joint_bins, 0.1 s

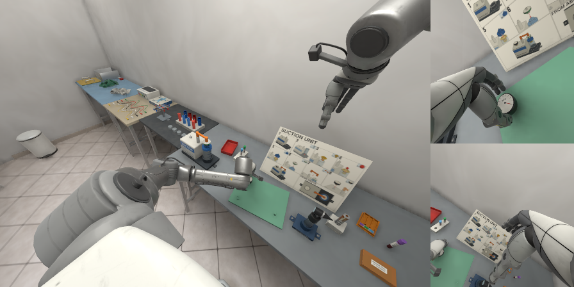R joints 103 34 -61 85 -110 96 -110, 618 56 530, 0 0 -100, 100 0 0, 104, tips 9 -10 133, 25 112 135, 7 113 135, -11 113 131. L joints 28 42 -54 102 11 -71 73, 633 240 46, 0 0 -100, -98 -18 0, 58, tips 13 -14 134, 26 -88 136, 7 -88 135, -11 -44 71. Torso joints 883. Base. Camera 121 57 741, 58 49 -65, 65 -76 0

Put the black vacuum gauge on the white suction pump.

128 128 128 128 128 128 128 255 128 128 128 128 128 128 128 128 128 128 128 128 128 128 128 128 128 128 128 124 128 127 128 128 129 128 128 129 128 128 128 128 128 128 128 128
